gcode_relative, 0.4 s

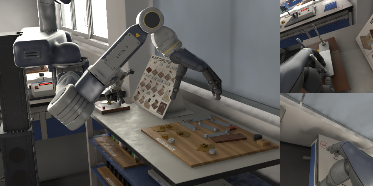R 401 -491 359, 0 0 -100, 97 -26 0, 96, tips 15 -12 123, 21 106 124, 4 106 125, -13 107 122, -28 104 102. L 377 685 37, 25 12 -96, 43 -90 0, 19, tips 17 -23 107, 17 -71 108, 6 -43 73, -10 -42 63, -22 -40 57. Base. Camera 22 -1564 651, 20 95 -24, 97 -22 -5

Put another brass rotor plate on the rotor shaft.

T2 G91 G1 X0.0 Y-0.2 Z22.5 A0.0 B0.0 C0.0 S19.1
T2 M100 (middle) 0.0 0.0 0.9
T2 M100 (ring) -0.3 0.6 1.3
